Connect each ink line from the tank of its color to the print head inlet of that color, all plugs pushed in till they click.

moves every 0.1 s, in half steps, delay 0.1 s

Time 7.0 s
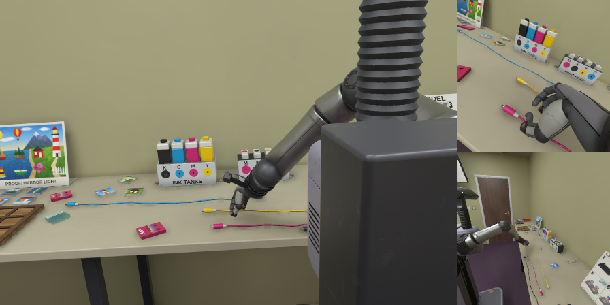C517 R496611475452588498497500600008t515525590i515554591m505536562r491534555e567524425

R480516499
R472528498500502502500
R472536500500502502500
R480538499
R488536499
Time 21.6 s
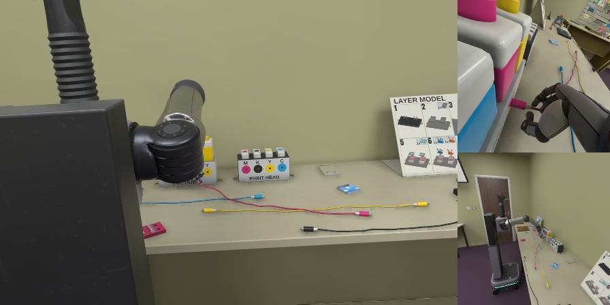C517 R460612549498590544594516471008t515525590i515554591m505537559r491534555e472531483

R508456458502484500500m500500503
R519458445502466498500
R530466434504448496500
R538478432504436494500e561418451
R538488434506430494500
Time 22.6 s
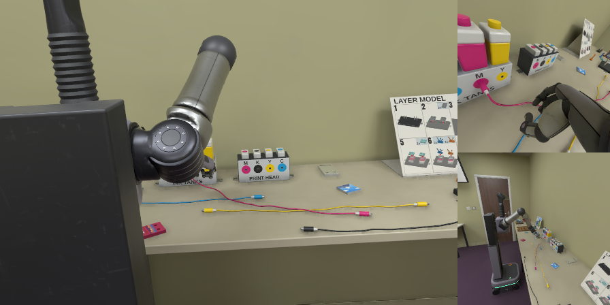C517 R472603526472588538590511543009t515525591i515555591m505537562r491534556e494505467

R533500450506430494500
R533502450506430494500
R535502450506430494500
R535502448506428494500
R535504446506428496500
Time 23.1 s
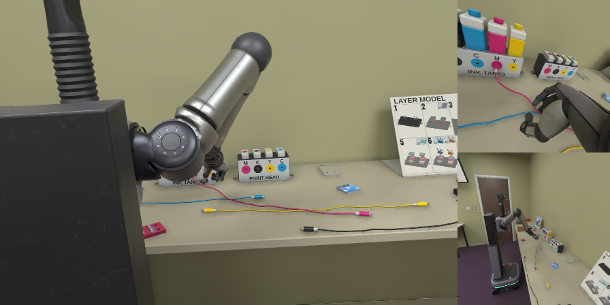C517 R479604516459588523557505582009t515525591i515555591m505537562r491534556e513505454

R537508442506430496500
R539514440506432494500
R533524444504442494500
R524534455504456496500
R511536473502474498500
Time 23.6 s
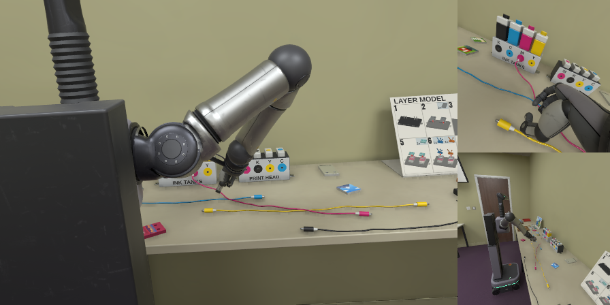C517 R487607503456589505512500599009t515525591i515555591m505537562r491534556e531513436

R501530488
R498518496
R496508500
hold
hold
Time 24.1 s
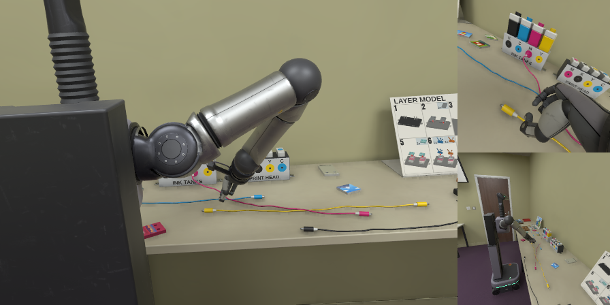C517 R488612500456590502504499600009t515525591i515555591m505537562r491534556e535519433

hold
R490508501
R480518501498500500500
R474530501
R472536504
R478538503
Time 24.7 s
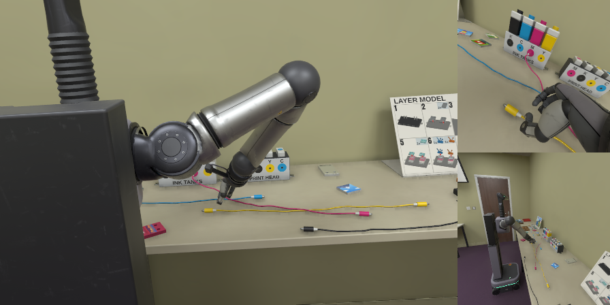C517 R485614501456590502504500600009t515525591i515555591m505537562r491534556e535521436

R484538501
R492530500
R496524498
R498514500
R498508500
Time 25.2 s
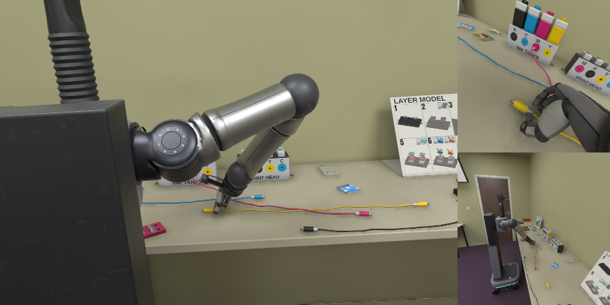C517 R482622501456590502504500600009t515525591i515555591m505537562r491534556e536528441

R498504500
hold
hold
hold
Rt500504500i501496501
hold
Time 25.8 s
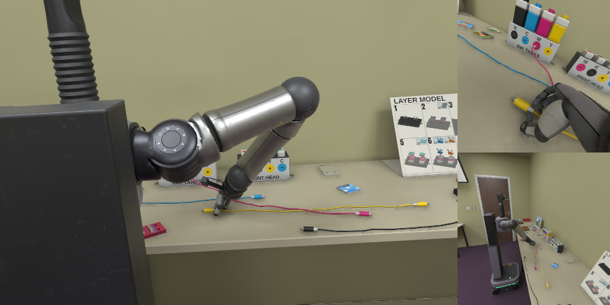C517 R482623501456590502504500600009t515525591i515555591m505537562r491534556e536529441

Ri501495500
Rt500502500i500494500
Ri500495500
Rt500497500i500495500
Ri501495499
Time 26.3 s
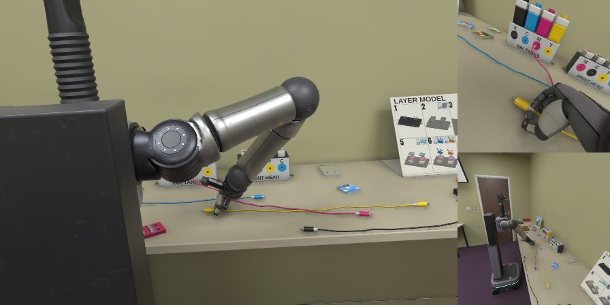C517 R482623501456590502504500600001t515529591i515547592m505537563r491534556e536529441

Rt500506497i501493496m500500499r500500499
Rt502515492i503488491m500500497r500500497
Rt503521488i504485488
R500494500m500500497
R500488500t502518490m500500497r500500498
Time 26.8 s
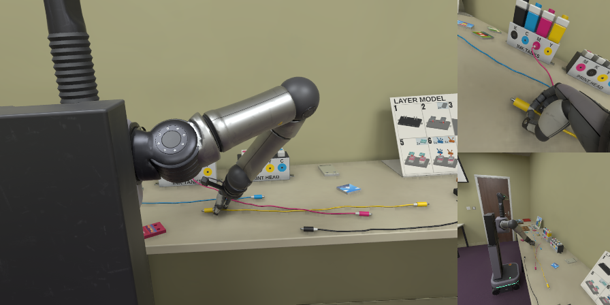C517 R482623501456590502504500600000t515530589i516543590m505537560r491534553e536529441

R504470500r500500498
R510450499500502500500m500500497r500500498
R512434507498514500500i504484489r500500498
R509432520494534502500
R500442532492554502500t503518489m500500498r500501498e450424529
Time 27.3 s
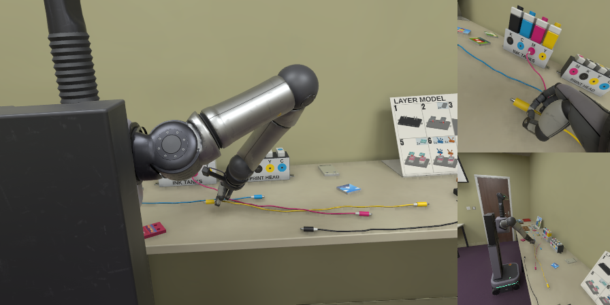C517 R484615502455589503508501600000t515531590i516543591m506537556r491534551e535522438

R490458541492564502500
R482472543492566500500
R480482543490566503500m500501498r500501498
R476488543490566503500
R476492543490566503500
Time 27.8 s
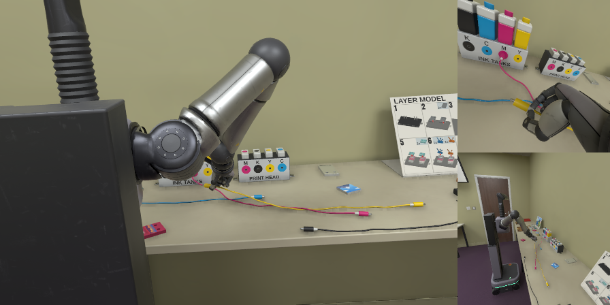C517 R482607511458589517552507585000t514531590i516543591m506537553r491535548e522509448

R476494543492566502500
R476496543492566502500e411486559
R476498543492566502500e413494555
R476500543492566502500e417502551
R476502545492566502500e425512548
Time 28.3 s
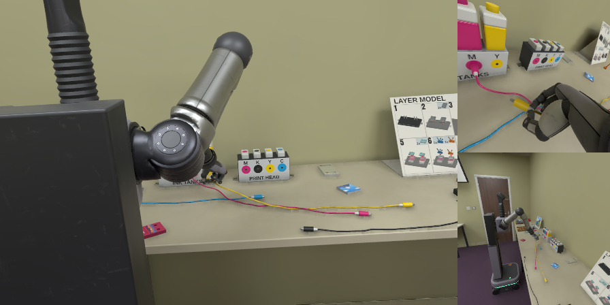C517 R478606521468590530585513551000t514531590i516543591m506538553r491536547e503504462

R475506547492566502500e433526548
R477514553490566503500
R483524557490566503500
R488530565492554502500
R492528571
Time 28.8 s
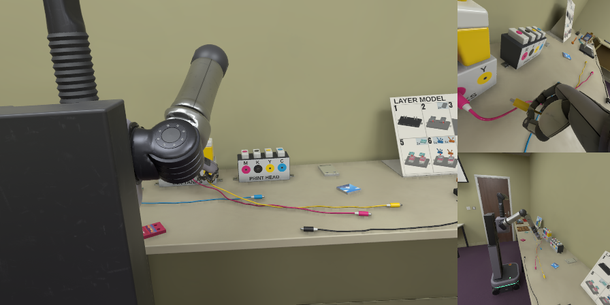C517 R474609532483592536599516504000t514531590i516543591m506538553r491536547e489510472

R496518566
R499506550
R500500530
R499498514
hold
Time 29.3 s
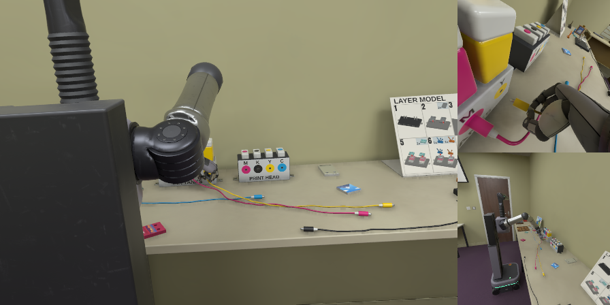C517 R474613544486592536598517495000t514531590i516543591m506538553r491536547e484520478

hold
R498498498500502500500
hold
hold
hold
R500498504506504500500
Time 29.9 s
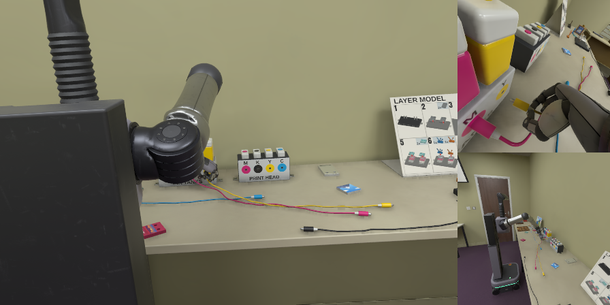C517 R474613544486592536598517494000t514531590i516543591m506538553r491536547e484521479

R498498508512508499500
R499498510516510499500
R498500508514510499500
R499500510510506499500
R499498512
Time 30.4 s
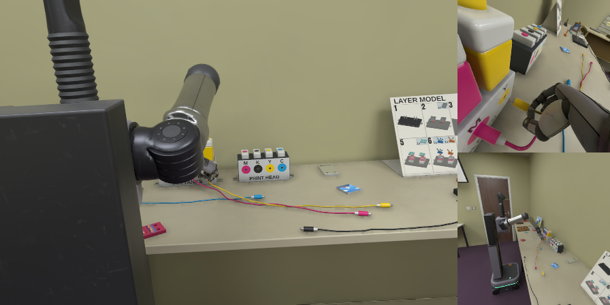C517 R474613546488589544598517490000t514531590i516543591m506538553r491536547e482521479

R499498512502502500500
R499498510
R499498510
R499498510
R497498512
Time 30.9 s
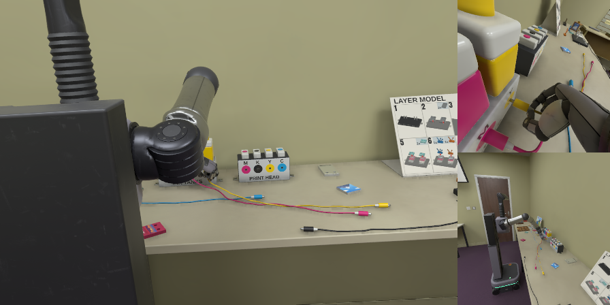C517 R474613549489589545598518489000t514531590i516543591m506538553r491536547e482523480

R497498514
R495498518
R495498522
R493498526
R494498528
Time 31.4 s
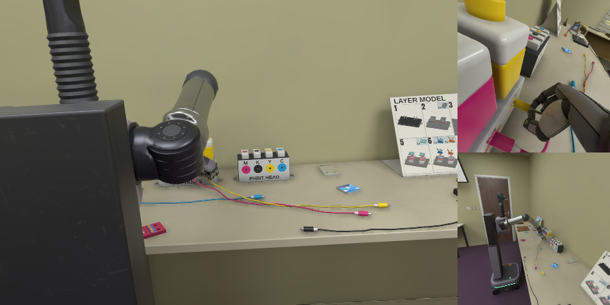C517 R474613551489589545598517489000t513531590i516544591m506538553r491536547e481525481

hold
hold
hold
hold
R498498506t504516491i503485490m500500501
R499498490t502507496i501495496m500499504r500499503
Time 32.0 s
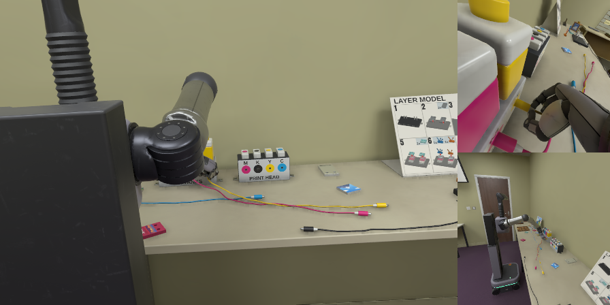C517 R474613551489589545598517489000t513531589i516544591m506538553r491536547e480526481

R501496480t501497500i499506500m500498507r500499504
R501494474t502493501i499510501m500499504r500499505
R500484472t501493501i499510501m500500502r500499505
R500474472m500500502r500499504
R498462470498506500500t500498500i500502500m500500504
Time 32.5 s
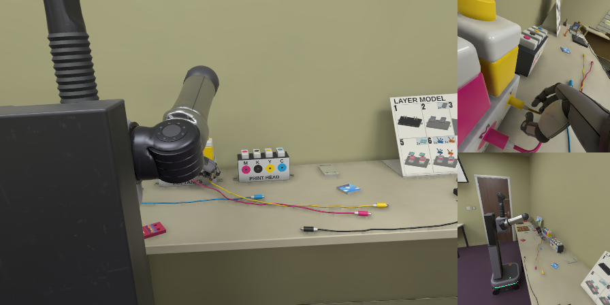C517 R474611548489589545598518490008t515525590i515554592m506536558r491534553e482522480

R498456462498514498500
R497458452496532496500r500500501
R497466444496550494500
R497478440494562494500
R499488442494566494500
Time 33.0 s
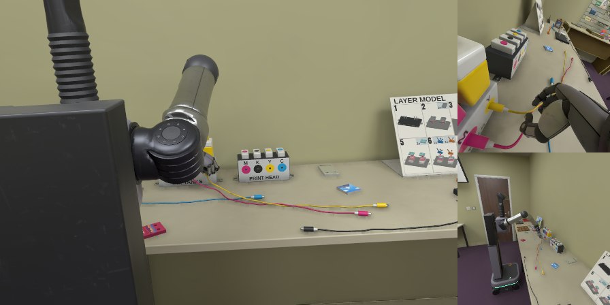C517 R474604539500590545594515470009t515524590i515555592m506536562r491533555e482515477

R501494442494568494500e474506505
R501500442494566494500
R501500446494556494500
R499502454494544496500
R500500470496526498500
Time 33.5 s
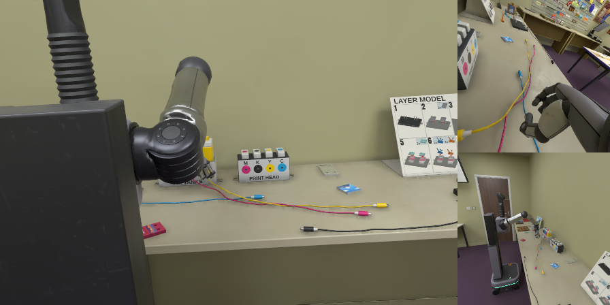C517 R475603527522591535571510430009t515524590i515555592m506536562r491534556e478516477

hold
hold
hold
hold
B501496500
B503484501
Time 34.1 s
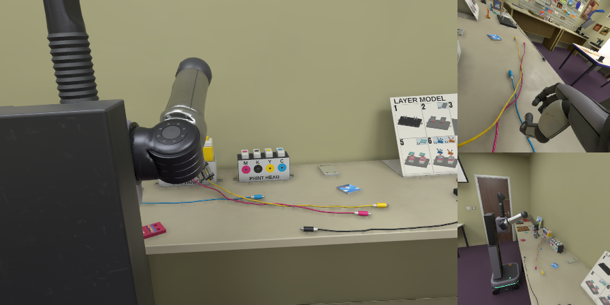C517 R476603524525591532565509425009t515524590i515555592m506536562r491533556e478517478

B507468502
B511455503
B513448503
B512448503
B510454503
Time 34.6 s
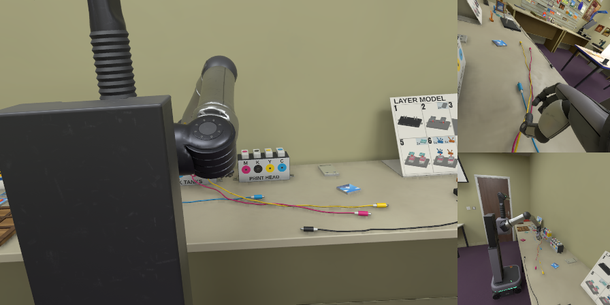C517 R494603530525591532566509425009t515524590i515555592m506536562r491534556e494517482

B507468502
B504485501
hold
hold
hold
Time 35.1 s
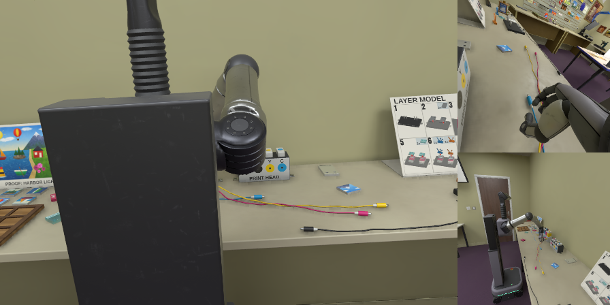C517 R504603532525591532566508426009t515524590i515555592m506536562r491534556e507517486

hold
hold
hold
hold
R497498490500510498500
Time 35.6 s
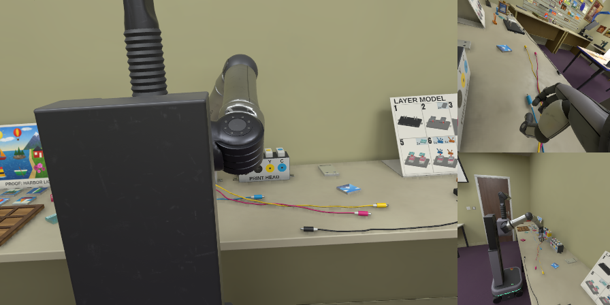C517 R504603532525591532566509426009t515524590i515555592m506536562r491534556e507517486

R499500482498522498500
R501500474496536496500
R500502472496546496500
R500502470496556494500
R500506468496564494500
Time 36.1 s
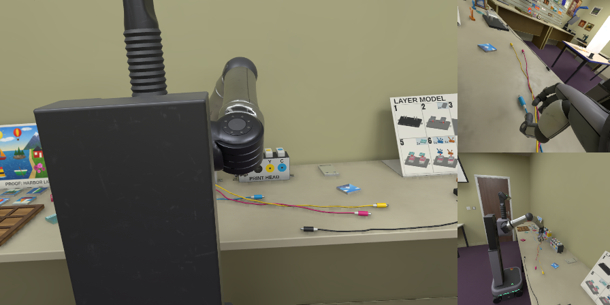C517 R505604528532591525549506413009t515524590i515555592m506536562r491534556e507519487

R500510468494568492500
R502516470494568494500
R505524476494556494500
R505530482496542496500
R505532488498524498500
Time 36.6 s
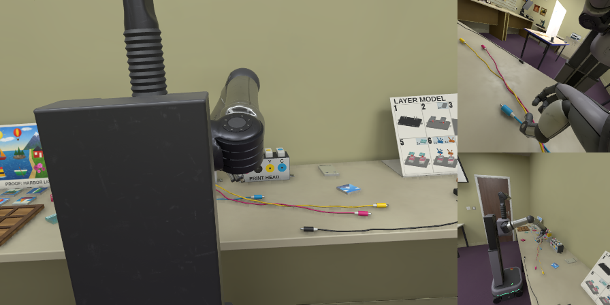C517 R506607522543590503506501400009t515524590i515555592m506536562r491534556e508526489

R504528494500512498500
hold
R500508498
hold
hold
